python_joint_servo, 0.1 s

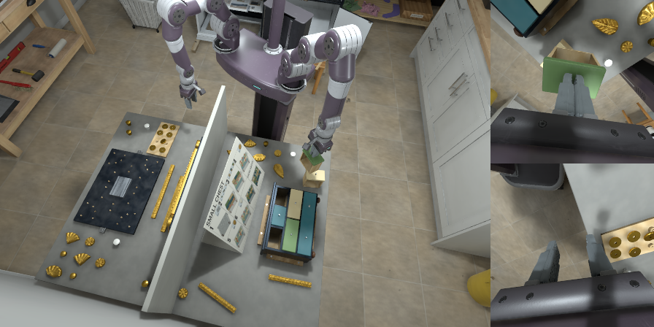R joints 11 27 47 113 -1 -8 64, 293 -234 150, 1 0 -100, 96 27 1, 43. L joints 58 34 1 134 -3 10 101, 213 440 254, -1 0 -100, -41 -91 0, 5. Torso joints 924. Base. Camera 900 573 1255, -40 -29 -87, -63 78 3
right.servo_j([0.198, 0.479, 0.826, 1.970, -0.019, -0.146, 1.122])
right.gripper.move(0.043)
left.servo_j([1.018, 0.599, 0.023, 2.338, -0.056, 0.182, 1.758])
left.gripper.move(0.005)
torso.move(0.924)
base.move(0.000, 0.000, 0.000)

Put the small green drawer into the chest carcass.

right.servo_j([0.198, 0.479, 0.826, 1.970, -0.023, -0.145, 1.125])
left.servo_j([0.854, 0.633, 0.008, 2.258, -0.014, 0.238, 1.610])
left.gripper.move(0.000)
